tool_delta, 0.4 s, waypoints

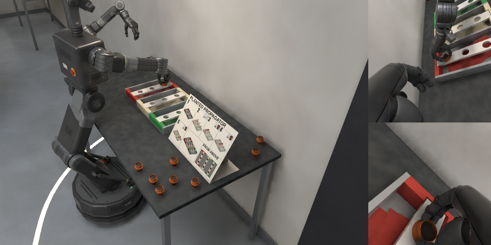R -145 1089 1998, 0 100 0, 74 0 68, 27, tips 15 24 124, 24 65 126, 7 68 126, -10 43 56, -22 42 50. L -381 824 2204, 0 100 -1, -81 0 58, 72, tips 15 -3 124, 24 -90 126, 6 -90 125, -10 -40 66, -21 -39 60. Base. Camera 1157, 0 59 81, 100 -1 0

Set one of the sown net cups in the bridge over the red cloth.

R500500497500500500485t501510498i499495499m500497499r500500500l500500500 L500500500500500500499t500500500i500499500m500499500r500500500l500500500 B500500500
